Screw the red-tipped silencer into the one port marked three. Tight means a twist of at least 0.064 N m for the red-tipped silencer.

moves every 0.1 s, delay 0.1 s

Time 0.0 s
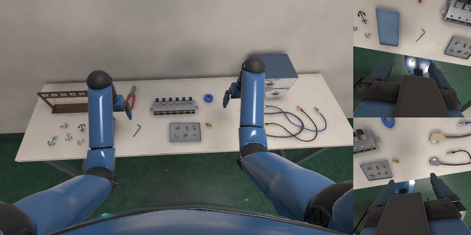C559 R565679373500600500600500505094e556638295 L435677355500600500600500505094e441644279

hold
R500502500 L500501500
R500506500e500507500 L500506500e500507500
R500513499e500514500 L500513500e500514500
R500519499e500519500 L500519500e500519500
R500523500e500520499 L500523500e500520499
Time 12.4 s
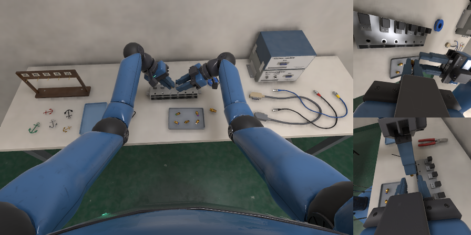C560 R509664391421561497496500600030e557624313 L499665391554584502584446503008e458620310

R537483501501499490500 L497496506499500516500
R537485502501499488500 L497496508499500518500
R538486502500500487500 L496495509500500518500
R538488502500500487500 L496495508500500518500
R535490502500500488500 L496495507499500519500
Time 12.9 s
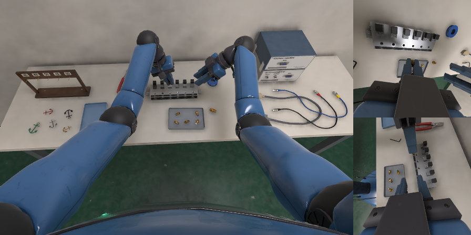C560 R528656392434575497496500600030e561622314 L497663394529596501596471504008e464614315

R526493501500500490500 L497495507499500518500
R512497500 L498495506500500514500
L498496505500500511500
L498498503500500507500
L499498501500500504500
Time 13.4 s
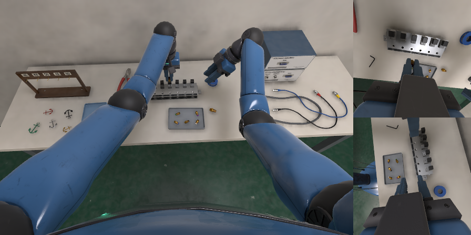C560 R536654392443582497496500600030e563621315 L496661398502600500600498504008e472602321

L499499500
hold
hold
hold
R500502500 L500502500
R500507500e500509500 L500508500e500508500
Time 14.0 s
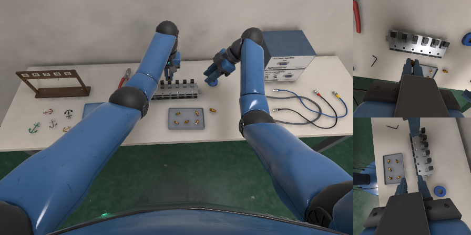C560 R536654392443582497496500600030e563621316 L496661398499600500600501504008e473600321

R500515499e500518500 L500515500e500517500
R500522500e500522499 L500522500e500522500
R500526500e499522499 L500526500e500521500
R500525500e499521499 L500524500e500520500
R500521500e500521500 L500521500e500520500
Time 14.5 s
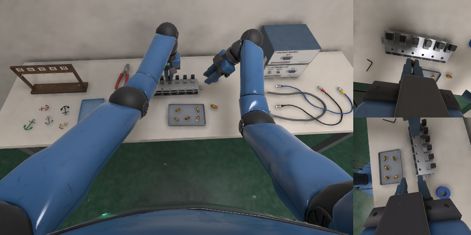C559 R530658391443582498497501600030e555622313 L490665397499600500600501502008e465601321

R500520500e500521500 L500520500e500521500
R500520499e500522500 L500520499e500522500
R500515499e500520500 L500515499e500521500
R500508500e500514501 L500508500e500515500
hold
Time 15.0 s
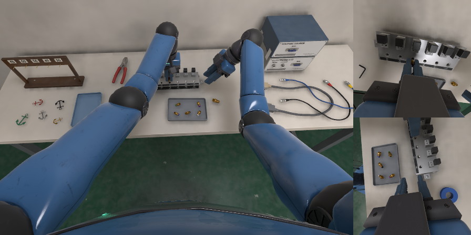C560 R532658391443582497495500600030e559624314 L492665397499600500600501504008e469603320

hold
hold
L500500499
hold
L501502500
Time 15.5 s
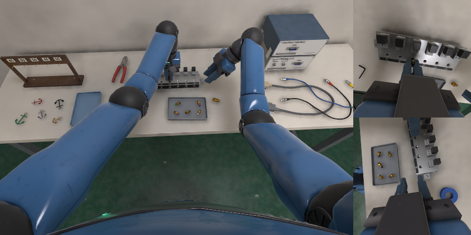C560 R532657391443582497495500600030e559624314 L491664396499600500600501505008e469604320

L501504500
L501504500
L500504500
L500504500
L500503500
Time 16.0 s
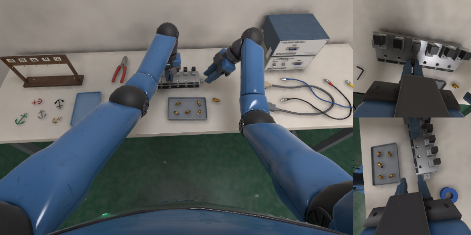C560 R532657390443582497495500600030e559624314 L492666396499600500600501505008e469603320

L500503500
L500503500
L500504500
hold
L500500501
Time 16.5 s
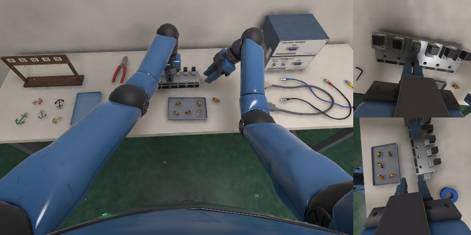C559 R532656392443582497495500600030e559623315 L492666398500600500600500504008e470602322

hold
hold
hold
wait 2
L500501500500513499500
L500501500500528499500
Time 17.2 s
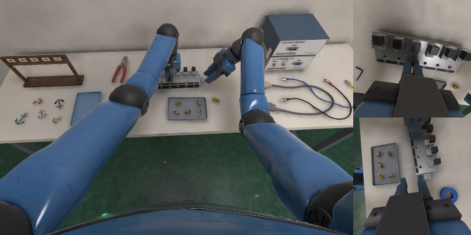C560 R532657391443582497495500600030e559624314 L492667397500600500600500505008e469602320

L500501500500540500500
L500501500501548500500
L500501500500552500500
L500501500500552500500
L500502500500552500500
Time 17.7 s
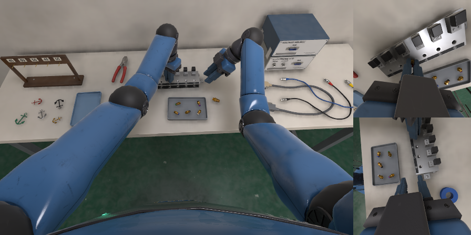C560 R532657391443582497495500600030e559624314 L492667396500600500575500434008e469603320

L500502500500553500500
L500502500500553500500
L500502500500552500500
L500502500500552500500
L500502500500552500500
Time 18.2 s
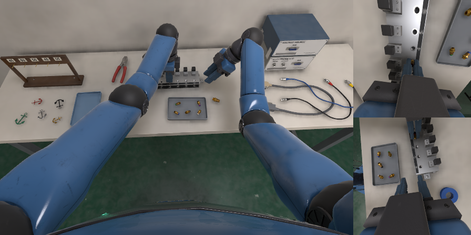C560 R532657391443582497495500600030e559624314 L492667397500600500486500401008e469603320

L500502500500553500500
L500502500500553500500
L500502500500552500500
L500502500500551500500
L500502500500544500500
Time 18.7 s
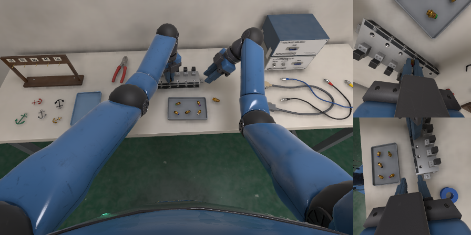C560 R532657391443582497495500600030e559624314 L492667397500600500409500458008e469603320

L500502499500533500510
L500502499500518500509
L500502499500506500500
hold
hold
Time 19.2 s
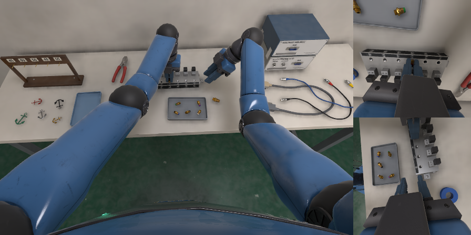C560 R532657391443582497495500600030e559624314 L492667396500600500400500508008e469603320

hold
L500499500500498500500
L500499500500487500500
L500499500500474500500
L500499500500462500500
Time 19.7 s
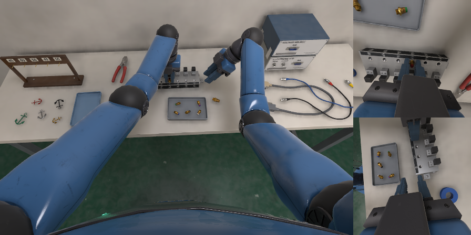C560 R532657390443582497495500600030e559624314 L492667396500600500400500500017e469603320

L500499500500454500500
L500500500500450500500
L500500499500449500500
L500500499500449500500
L500500500500450500500
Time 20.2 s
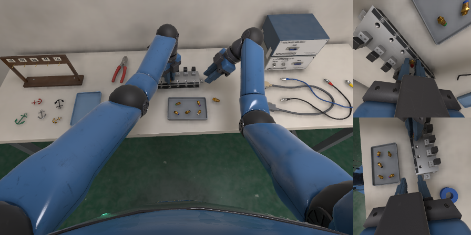C560 R532657390443582497495500600030e559624314 L492667396500600500442500418017e469603320

L500499500500450500500
L500499500500449500500
L500500499500449500500
L500499500500449500500
L500499500500449500500
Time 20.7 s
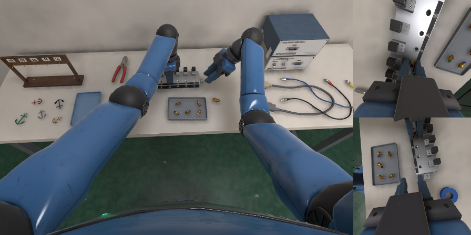C560 R532657390443582497495500600030e559624314 L492667396500600500525500403017e469603320

L500499500500449500500
L500500499500449500500
L500500499500450500500
L500500500500450500500
L500499500500449500500
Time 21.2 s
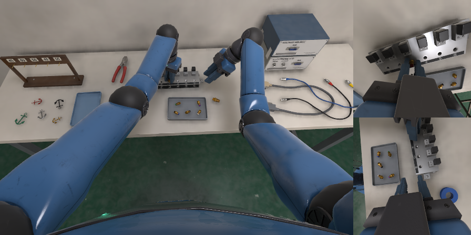C560 R532657390443582497495500600030e559624314 L492667396500600500594500465017e469604320

L500499500500449500500
L500500499500450500500
L500500500500450500500
L500500500500449500500
L500499500500449500500
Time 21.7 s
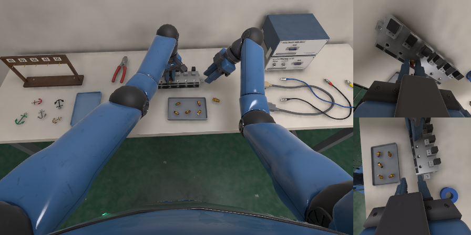C560 R532657390443582497495500600030e559624314 L492667396500600500582500557017e469603320

L500499499500450500500
L500499500500450500500
L500500500500449500500
L500500500501449500500
L500500499501449500500
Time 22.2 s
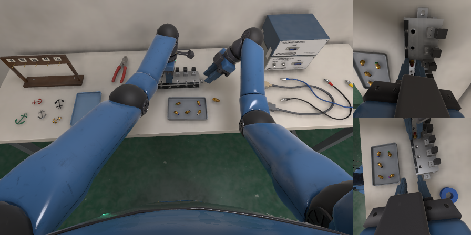C560 R532657391443582497495500600030e559624314 L492667396500600500500500600017e469602320

L500500499500449500500
L500499500500451500500
L500499500500458500500
L500499500500468500500
L500499500500482500500
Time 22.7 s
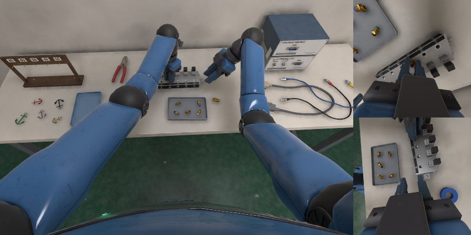C560 R532657391443582497495500600030e559624314 L492667396500600500421500561017e469603320

hold
hold
L500500500500500500483
hold
hold
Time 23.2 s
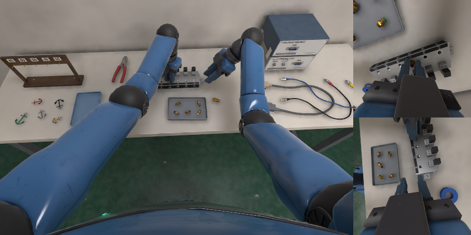C560 R532657390443582497495500600030e559624314 L492667396500600500412500547017e469603320

hold
hold
hold
L500500499500502500500
L500500499500513500500
L500500499500526500500
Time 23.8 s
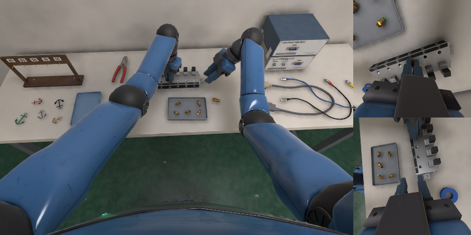C560 R532657390443582497495500600030e559624314 L492667396500600500413500548008e469603320

L500500499500538500500
L500500499500547500500
L500500499500550500500
L500500499500550500500
L500500499500551500500
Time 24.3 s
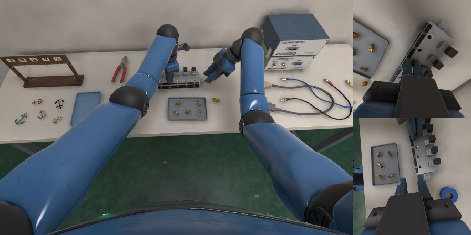C560 R532657390443582497495500600030e559624314 L492667396500600500467500595008e469603320

L500500500500551500500
L500500500500550500500
L500500500500551500500
L500500500500551500500
L500500500500550500500
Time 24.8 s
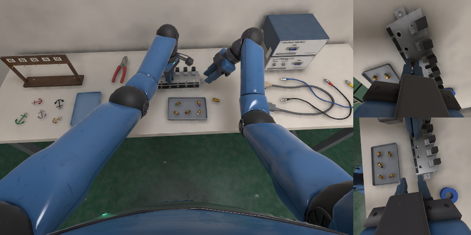C560 R532657391443582497495500600030e559624314 L492667396500600500559500581008e469603320

L500500500500550500500
L500500500500551500500
L500500500500551500500
L500500500500551500500
L500500500500551500500
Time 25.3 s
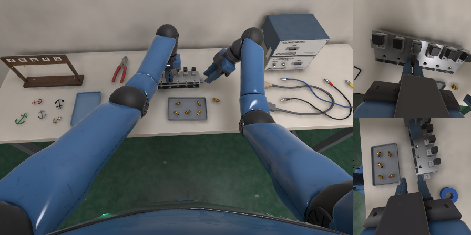C560 R532657391443582497495500600030e559624314 L492667396500600500600500497008e469603320

L500500500500551500500
L500500500500550500500
L501500500500550500500
L501500500500551500500
L501500500500551500500
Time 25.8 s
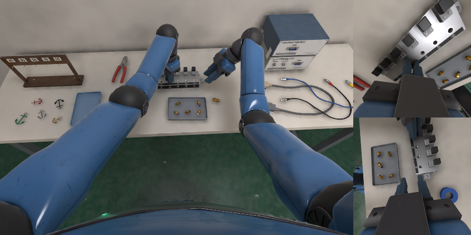C560 R532657391443582497495500600030e559624314 L492667396500600500555500417008e469603320

L501500500500551500500
L501500500500551500500
L501500499500550500500
L501500499500551500500
L501500499500551500500
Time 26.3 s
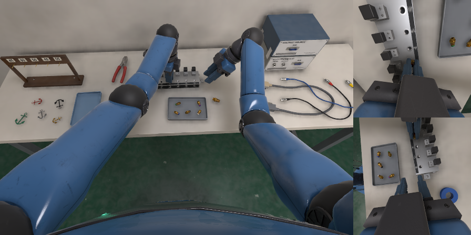C560 R532657391443582497495500600030e559624314 L492667396500600500463500407008e469603320

L501500499500551500500
L501500499500551500500
L500500499500549500500
L500500499500542500500
L500500499500532500510
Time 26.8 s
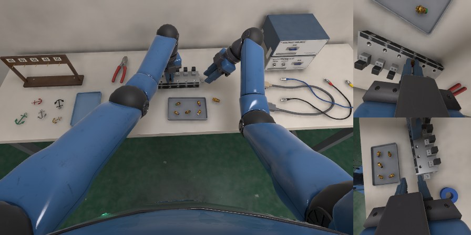C560 R532657390443582497495500600030e559624314 L492667396500600500401500485008e469603320

L501500499500518500509
L501500499500506500500
hold
hold
L500499500
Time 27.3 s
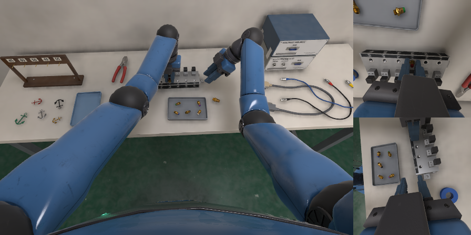C560 R532657390443582497495500600030e559624314 L492668396500600500400500508018e469604319

L499499500500498500500
L499499500500487500500
L500499500500474500500
L500499500500462499500
L500500500500454499500
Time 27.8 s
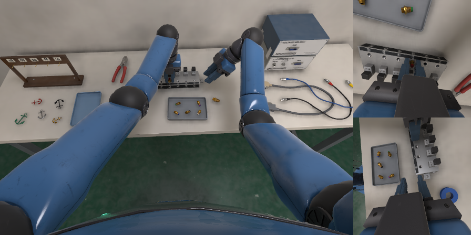C560 R532657391443582497495500600030e559624314 L492667396500600500401500488017e469603320

L500500500500450500500
L500499500500449500500
L500499499500449500500
L500500499500450500500
L500500500500450500500
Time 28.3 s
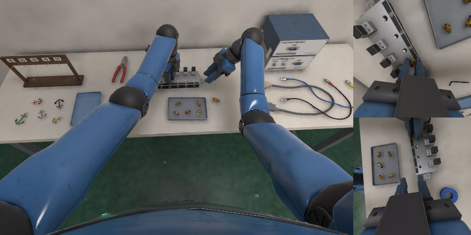C560 R532657391443582497495500600030e559624314 L492667396500600500450500413017e469604319

L500500500500449500500
L500499500500449500500
L500499499500450500500
L500500499500449500500
L500500500500449500500
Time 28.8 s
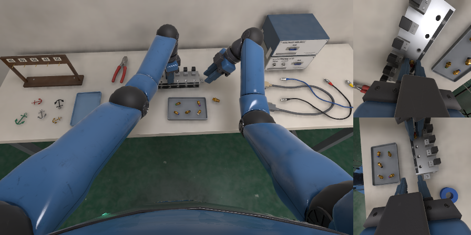C560 R532657390443582497495500600030e559624314 L492667396500600500542500409017e469604319

L500499500500449499500
L500499500500450499500
L500500500500450500500
L500500500500449500500
L500500499500449500500
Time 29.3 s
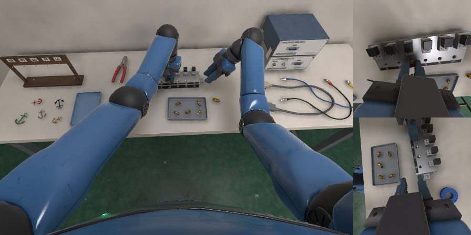C560 R532657390443582497495500600030e559624314 L492667396500600500600500493017e469603320

L500500499500450500500
L500499500500450500500
L500499500500449500500
L500499500500449500500
L500500500500449500500
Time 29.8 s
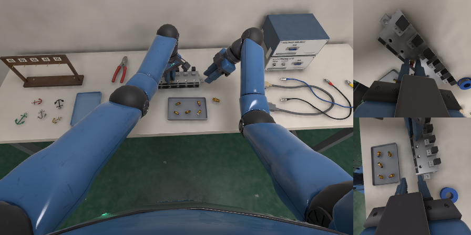C560 R532657391443582497495500600030e559624314 L492667396500600500570500572017e469603320

L500500500500450499500
L499500499500450499500
L499500499500449500500
L500500500500449500500
L501499500500450500500
